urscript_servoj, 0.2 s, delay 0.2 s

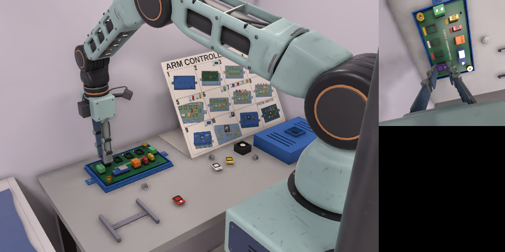R joints -13 68 -8 57 9 55 95, 674 105 54, 0 0 -100, -100 0 0, 29. Torso joints 408. Base. Camera -210 449 598, 72 -52 -45, -59 -81 -1
servoj([-0.2242, 1.1871, -0.1357, 0.9981, 0.1575, 0.9646, 1.6555])
rq_move(202)
set_torso([0.408])
set_base([0.000, 0.000, 0.0000])

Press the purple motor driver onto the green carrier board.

servoj([-0.2257, 1.1935, -0.1369, 1.0039, 0.1607, 0.9526, 1.6628])
rq_move(255)
